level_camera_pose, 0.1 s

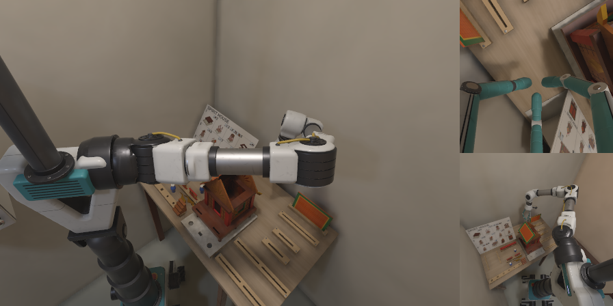R 245 791 705, -7 100 2, -94 -7 32, 17, tips 0 -14 199, 13 8 200, -13 8 199. Base. Camera 1037, 5 69 72, 100 -7 0
R561698426493600502406493532017t500500500i500500500m500500500 B500500500

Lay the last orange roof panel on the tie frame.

R563697425495600503404494528018t500498500i501500500m499500500
